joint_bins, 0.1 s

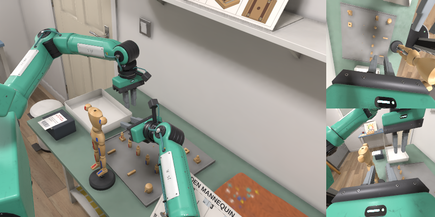R joints 83 24 -74 101 -49 47 -46, 485 136 1131, -32 89 -34, 94 33 -1, 33. L joints 117 54 -98 108 -69 94 -17, 531 258 1118, 3 -9 -100, -95 -30 0, 20. Torso joints 591. Base. Camera 247 -639 1795, 34 73 -60, 92 -39 5

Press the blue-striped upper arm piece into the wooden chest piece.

130 125 128 122 128 131 127 76 120 130 125 127 122 119 124 46 128 128 128 128
